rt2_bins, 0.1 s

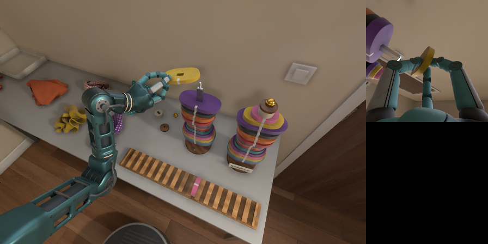R 679 -132 1273, 90 -44 1, 8 20 98, 14, tips 0 -20 152, 11 7 150, -11 6 150. Base. Camera 246 -358 1692, 53 22 -82, 30 -95 -6

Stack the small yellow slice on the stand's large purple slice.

0 132 116 129 137 124 118 255 128 128 128 128 127 129 127 128 129 128 128 128
